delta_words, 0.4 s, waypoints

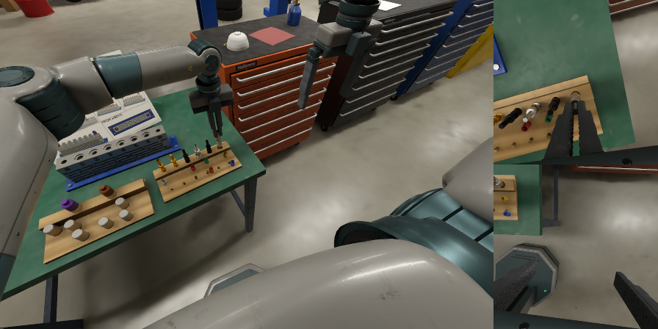R 210 295 446, 0 100 0, 92 0 39, 128. L -108 475 496, 0 100 0, 92 0 39, 8. Base. Camera 582, 0 80 59, 100 0 0

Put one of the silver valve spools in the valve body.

R right 0 L left 51 up 79 near 3 tipaway 0 close 8 B500500500
